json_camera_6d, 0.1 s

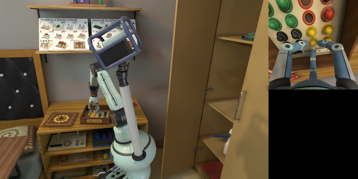R -366 197 1713, -2 93 37, -79 -24 57, 30, tips 0 -24 146, 19 11 146, -20 11 147. Base. Camera 858, 1 -93 -36
{"arm": {"position": [-0.366, 0.197, 1.713], "rotation": [-0.618, 0.280, -0.734, -0.786, -0.241, 0.570], "gripper": 0.030, "thumb": [0.000, -0.024, 0.146], "index": [0.019, 0.011, 0.146], "middle": [-0.020, 0.011, 0.147]}, "base": [0.000, 0.000, 0.000]}

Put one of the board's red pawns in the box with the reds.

{"arm": {"position": [-0.360, 0.158, 1.707], "rotation": [-0.619, 0.279, -0.734, -0.785, -0.240, 0.570], "gripper": 0.031, "thumb": [0.000, -0.024, 0.146], "index": [0.020, 0.012, 0.146], "middle": [-0.020, 0.011, 0.147]}, "base": [0.000, 0.000, 0.000]}
